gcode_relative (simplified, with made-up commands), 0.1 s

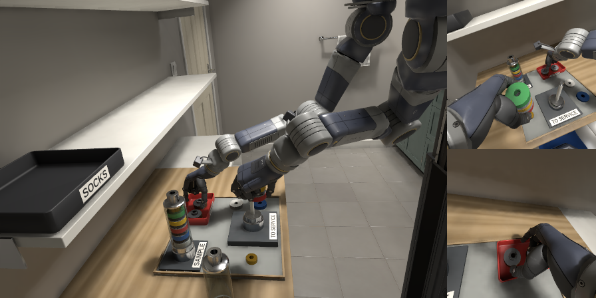R 630 -94 74, 15 25 -96, 85 -52 0, 40, tips 15 9 124, 15 83 125, 6 44 73, -10 41 65, -21 39 58. L 399 103 232, 0 -38 -93, -100 0 0, 41, tips 15 -18 124, 23 -73 125, 6 -74 125, -10 -43 56, -22 -42 51. Base. Camera 346 735 632, 18 -90 -40, -98 -15 -10

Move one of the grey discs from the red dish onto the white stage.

T1 G91 G1 X0.0 Y0.0 Z0.0 A0.0 B0.0 C0.0 S38.3
T2 G91 G1 X0.0 Y0.0 Z0.0 A0.0 B0.0 C0.0 S25.8
